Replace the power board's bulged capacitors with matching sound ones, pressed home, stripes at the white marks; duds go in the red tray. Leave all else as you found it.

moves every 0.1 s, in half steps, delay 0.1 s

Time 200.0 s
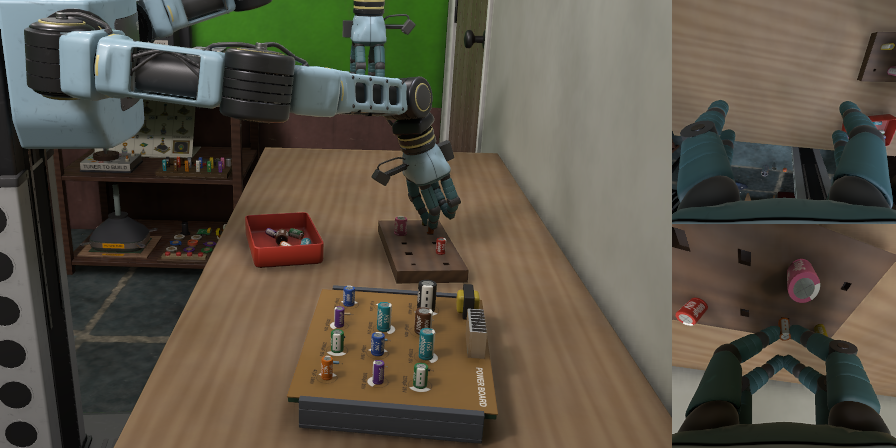C520 R546603553532594511468500595005t518490630i519512631m481504628r481494628e474538494 L515558620500600500508500400112t519566631i519434631m481434631r481566631e452514662

Rt500523487i500463474m500470478r500530479
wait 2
R498480498
R498458498
R498426498t501522488i500464475m500471479r500529480e501462496
R495410497500494500500
R489408483500470500500
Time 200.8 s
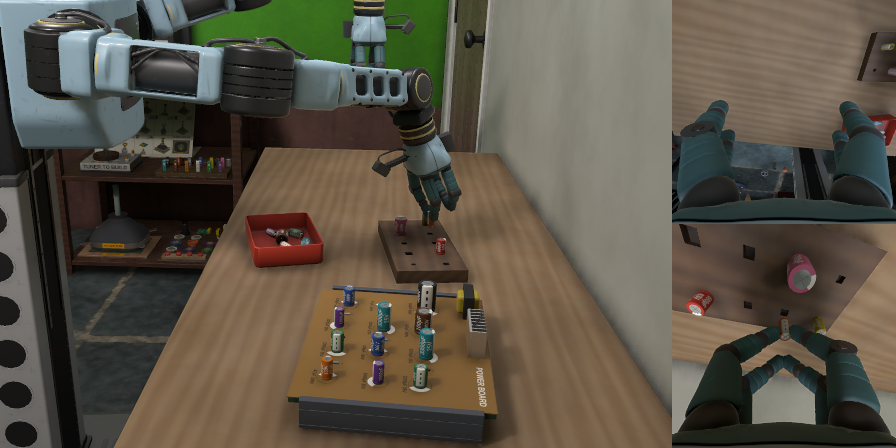C520 R546598553532594511468500595005t518490630i519512631m481504628r481494628e474535494 L515558620500600500508500400112t519566631i519434631m481434631r481566631e452514662

R482424466500438500500
R474450451502410500500i500465476m500472480r500528480
R470472440502394502500
R467488434502386502500
R467492434500384502500t499521489r500528481
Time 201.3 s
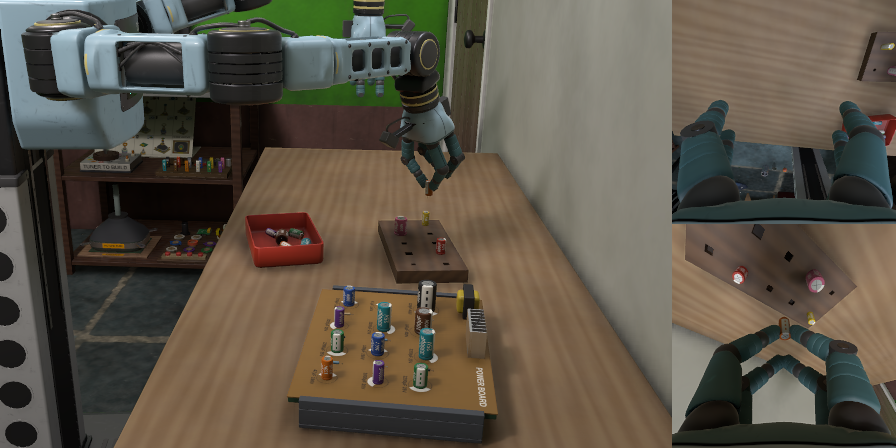C520 R542583547525594524431500572005t519490630i519512631m481504628r481494628e471530483 L515558620500600500508500400112t519566631i519434631m481434631r481566631e452514662

R465494433500384502500
R463494433500384502500
R460496429500382502500
R462496429500382502500
R462496427500382502500m500473481r500527481
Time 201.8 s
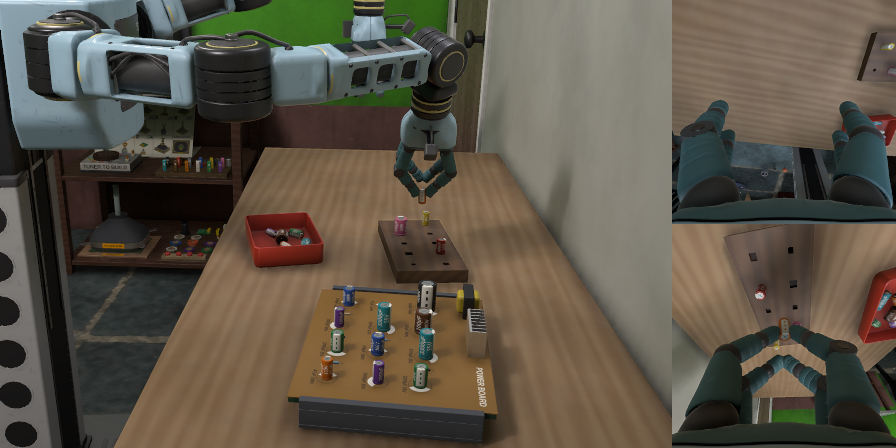C520 R535582533498594534400499497006t518490630i519512631m481504628r481494628e468533478 L515558620500600500508500400112t519566631i519434631m481434631r481566631e452514662

R462496425498384502500
R463498423498384502500
R465498421496384501500
R467500420496382501500
R469500418496382501500
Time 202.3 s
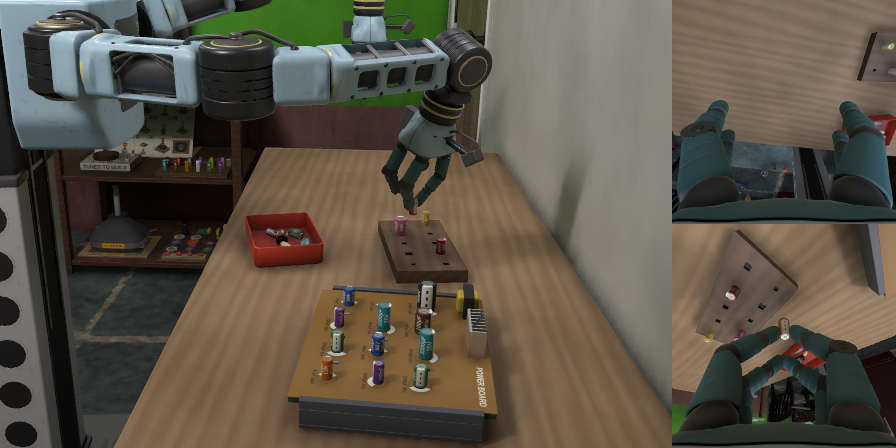C520 R527582516472594521436498423006t518490630i519512631m481504628r481494628e469533480 L515558620500600500508500400112t519566631i519434631m481434631r481566631e452514662

R470500416496382501500
R472500415496384501500
R475502417496384501500
R477502417496384501500e475484455
R479504418498384500500
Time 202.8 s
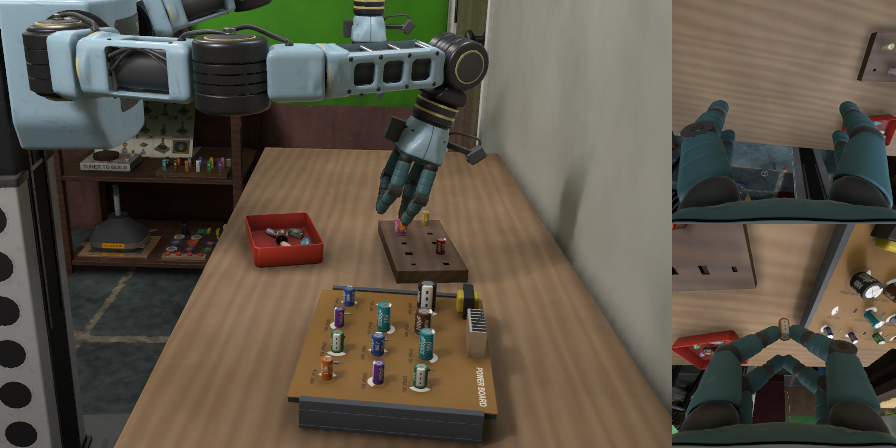C520 R521582498467594492515496401006t518490630i519512631m481504628r481494628e467531476 L515558620500600500508500400112t519566631i519434631m481434631r481566631e452514662

R479504418498384500500t501520489
R481504420498384500500
R483504422498384498500
R486506423498384498500
R486512427500388498500
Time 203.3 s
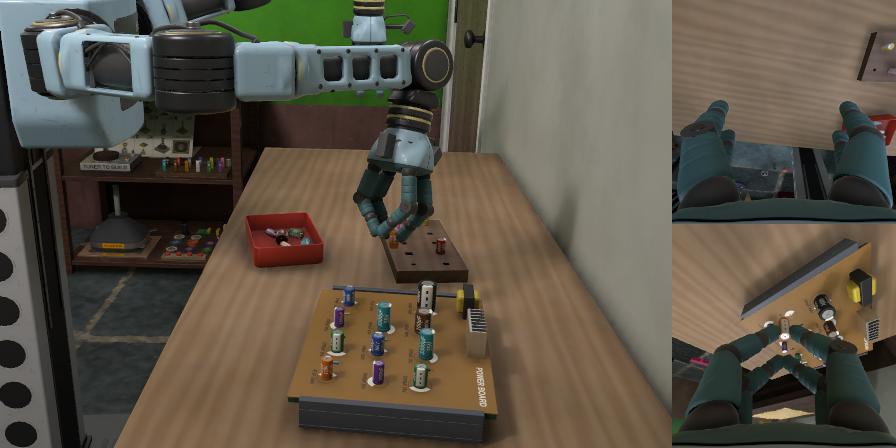C520 R518583480485594469584495445006t519490630i519512631m481504628r481494628e458529462 L515558620500600500508500400112t519566631i519434631m481434631r481566631e452514662

R487532445500414500500
R490554465500444502500
R496566485498472502500
R499562494500488500500
R498542500
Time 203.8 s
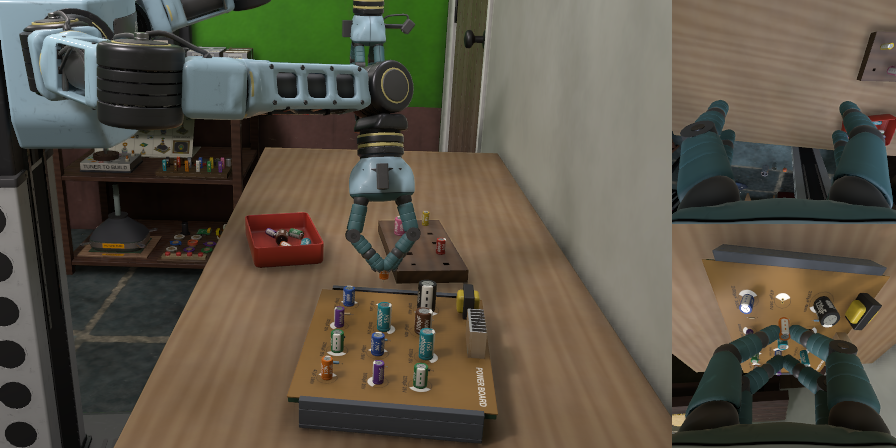C520 R517591469505594466600495500006t519490630i519512631m481504628r481494628e447531452 L515558620500600500508500400112t519566631i519434631m481434631r481566631e452514662

hold
hold
hold
Ri500464475
hold
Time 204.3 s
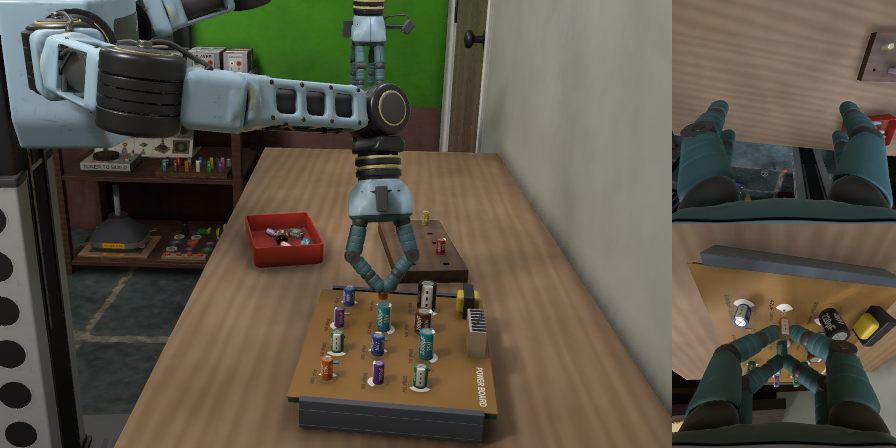C520 R517596469506594466600494501006t519490630i519512631m481504628r481494628e447533452 L515558620500600500508500400112t519566631i519434631m481434631r481566631e452514662

hold
hold
R498498502
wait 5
R499502504496498503500
R501506504496496503500
R501510504496496503500
R500508502
R498508502
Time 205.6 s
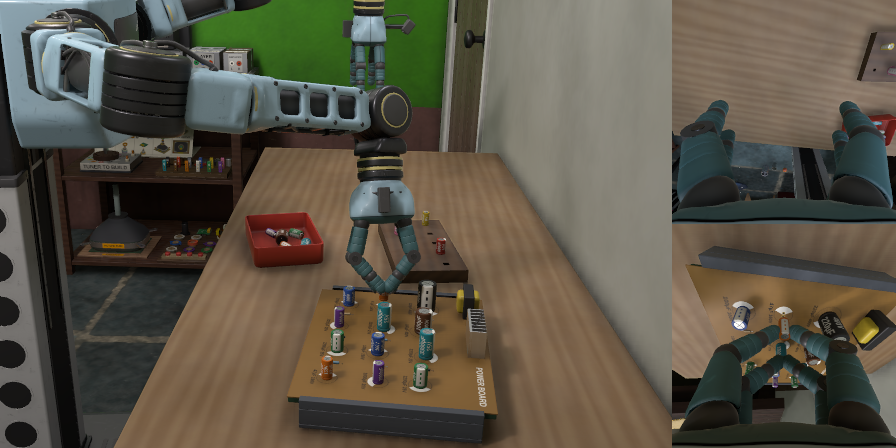C520 R517597470505593465600495503005t519490630i519512631m481504628r481494628e448533453 L515558620500600500508500400112t519566631i519434631m481434631r481566631e452514662

hold
R496504501
R498502500
Ri501464474m500472480
hold
